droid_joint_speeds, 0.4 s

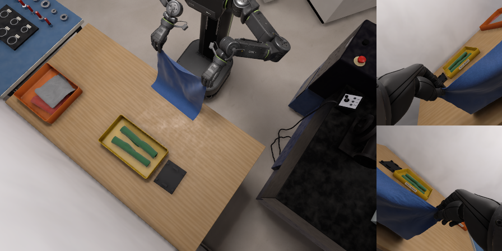R joints 140 12 -120 111 77 -68 106, 515 3 1086, 27 -3 -96, 95 -11 28, 0, tips 13 41 104, 19 46 107, 3 40 106, -11 38 102, -23 40 92. L joints 83 68 -58 115 66 -72 38, 548 285 1088, 27 -3 -96, -96 12 -27, 0, tips 12 -36 104, 19 -42 105, 3 -38 106, -11 -38 102, -24 -40 92. Torso joints 650. Base. Camera 1012 503 2095, -24 -16 -96, -55 83 0

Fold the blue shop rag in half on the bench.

[-0.03, -0.04, 0.02, 0.17, -0.02, -0.05, 0.20, 1.00, 0.000, 0.000, 0.000, 0.000, 0.000, 0.000, 0.000, 0.000, 0.000, 0.000, 0.000, 0.000, 0.000, 0.000, 0.000, -0.13, 0.20, -0.01, 0.23, 0.00, 0.08, 0.09, 1.00, 0.000, 0.000, 0.000, 0.000, 0.000, 0.000, 0.000, 0.000, 0.000, 0.000, 0.000, 0.000, 0.000, 0.000, 0.000, 0.000, 0.000, 0.000, 0.000]
